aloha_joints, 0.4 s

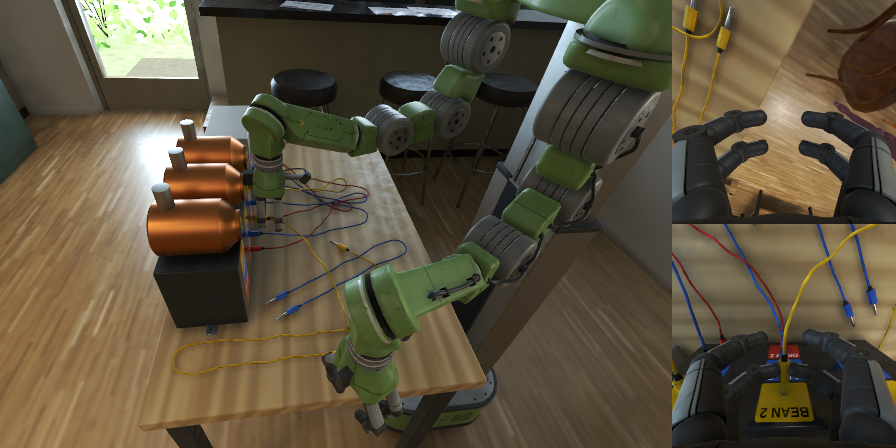R joints -21 13 60 38 126 140 57, 561 -12 132, 4 0 -100, -1 100 0, 37, tips 18 -25 142, 18 29 144, -18 11 133, -18 -11 133. L joints 31 -21 77 57 120 148 28, 418 401 100, 0 0 -100, -49 87 0, 34, tips 18 25 131, 18 -25 131, -18 -25 130, -18 25 131. Torso joints 702. Base. Camera 519 620 672, -14 -74 -66, -99 13 6
[0.538, -0.363, 1.337, 0.995, 2.086, 2.589, 0.486, 0.27, 0.018, 0.025, 0.131, 0.018, -0.025, 0.131, -0.018, -0.025, 0.130, -0.018, 0.025, 0.131, -0.371, 0.225, 1.040, 0.668, 2.194, 2.437, 0.991, 0.29, 0.018, -0.025, 0.142, 0.018, 0.029, 0.144, -0.018, 0.011, 0.133, -0.018, -0.011, 0.133, 0.702, 0.000, 0.000, 0.000]

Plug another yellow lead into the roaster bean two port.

[0.536, -0.355, 1.332, 0.990, 2.086, 2.588, 0.489, 0.26, 0.018, 0.024, 0.131, 0.018, -0.026, 0.131, -0.018, -0.025, 0.130, -0.018, 0.024, 0.131, -0.367, 0.256, 0.988, 0.696, 2.224, 2.371, 1.030, 0.29, 0.018, -0.025, 0.142, 0.018, 0.028, 0.144, -0.018, -0.003, 0.125, -0.018, 0.002, 0.125, 0.702, 0.000, 0.000, 0.000]
